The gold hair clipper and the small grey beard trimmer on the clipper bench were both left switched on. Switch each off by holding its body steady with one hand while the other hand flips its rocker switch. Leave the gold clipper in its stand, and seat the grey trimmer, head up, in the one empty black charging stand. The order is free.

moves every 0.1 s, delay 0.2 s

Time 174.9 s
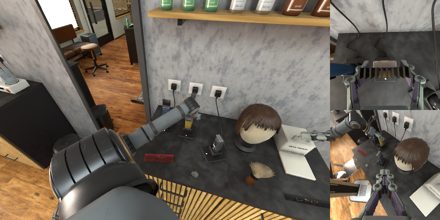C543 R617595314446566552579519559000e587569230 L535646388517582555596500472080e458614314

L499499498
L499499499500500500460
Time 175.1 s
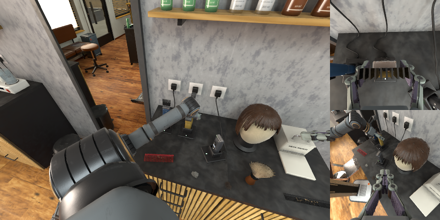C543 R617595314446566552579519559000e587569230 L535646388517582555596500472072e458614313

L499498499500500500460
L500498499500500500460
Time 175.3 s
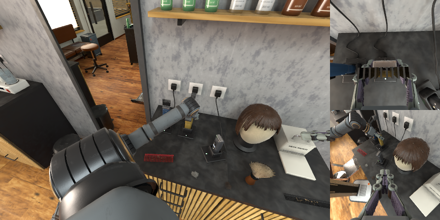C543 R617595314446566552579519559000e587569230 L535646388517582555596500472045e458614313

L500498499500500500490
L500498498500500500490
